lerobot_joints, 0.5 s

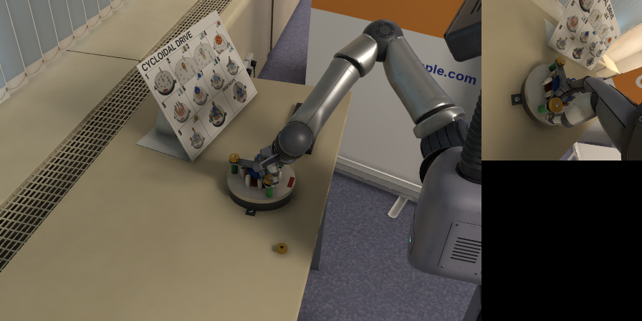R joints 133 43 40 125 75 81 -51, 448 -188 93, -1 0 -100, 60 -80 0, 34, tips 13 15 105, 20 62 105, 5 63 106, -8 34 55. Torso joints 754. Base. Camera 233 772 903, 23 -76 -61, -96 -29 0
{"j1.pos": 133.0, "j2.pos": 43.1, "j3.pos": 40.0, "j4.pos": 125.5, "j5.pos": 74.6, "j6.pos": 80.9, "j7.pos": -51.3, "grip.pos": 43, "thumb_x.pos": 12.9, "thumb_y.pos": 15.5, "thumb_z.pos": 104.5, "index_x.pos": 20.5, "index_y.pos": 62.4, "index_z.pos": 105.0, "middle_x.pos": 5.3, "middle_y.pos": 62.6, "middle_z.pos": 105.6, "ring_x.pos": -8.4, "ring_y.pos": 34.1, "ring_z.pos": 55.2, "t1.pos": 753.7, "forward.pos": 0.0, "left.pos": 0.0, "turn_left.pos": 0.0}

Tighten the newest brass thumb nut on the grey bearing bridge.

{"j1.pos": 147.9, "j2.pos": 66.9, "j3.pos": 24.2, "j4.pos": 130.6, "j5.pos": 66.8, "j6.pos": 44.2, "j7.pos": -123.9, "grip.pos": 19, "thumb_x.pos": 12.9, "thumb_y.pos": 26.5, "thumb_z.pos": 104.5, "index_x.pos": 19.4, "index_y.pos": 52.4, "index_z.pos": 105.0, "middle_x.pos": 5.2, "middle_y.pos": 56.5, "middle_z.pos": 105.6, "ring_x.pos": -8.3, "ring_y.pos": 33.8, "ring_z.pos": 54.7, "t1.pos": 753.7, "forward.pos": 0.1, "left.pos": 0.1, "turn_left.pos": 0.0}
